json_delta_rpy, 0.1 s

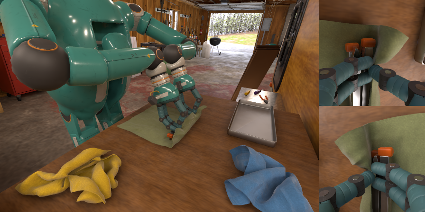R 453 -56 844, 45 0 -89, -89 -2 -45, 0, tips 0 -5 142, 12 7 145, -12 6 145. L 454 82 846, 46 0 -89, 89 2 46, 0, tips 0 4 141, 12 -7 144, -12 -7 144. Base. Camera 655 -511 1138, -47 78 -41, 85 53 3

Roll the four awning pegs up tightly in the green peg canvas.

{"right": {"position": {"x": -2.1, "y": 0.0, "z": 0.0}, "rotation": {"roll": 0.0, "pitch": -1.2, "yaw": 0.0}}, "left": {"position": {"x": -1.6, "y": -0.3, "z": -0.4}, "rotation": {"roll": 0.0, "pitch": -1.1, "yaw": 0.1}}}
